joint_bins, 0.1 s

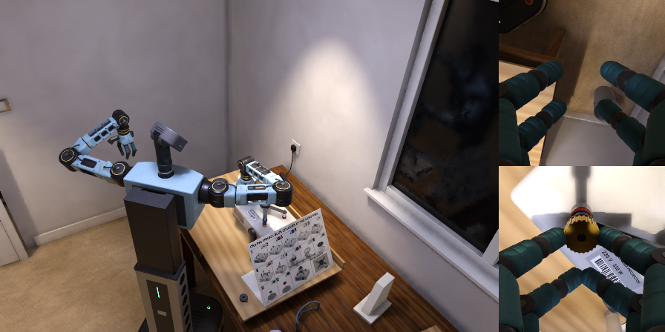R joints 93 77 -100 130 86 -84 133, 365 -275 235, 0 0 -100, 16 -99 0, 21, tips 18 -19 130, 19 19 131, -19 6 126, -19 -6 126. L joints 115 92 -88 125 -75 112 96, 330 372 400, 0 0 -100, 49 87 0, 28, tips 19 22 131, 19 -22 131, -19 -21 131, -19 21 131. Torso joints 761. Base. Camera -1129 -682 1607, 77 20 -60, 27 -96 3

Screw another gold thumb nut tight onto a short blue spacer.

129 127 128 128 128 128 139 14 128 128 128 128 128 128 128 128 128 128 128 128 128 128 128 128 128 128 128 64 128 128 128 128 128 128 128 128 128 128 128 128 128 128 128 128
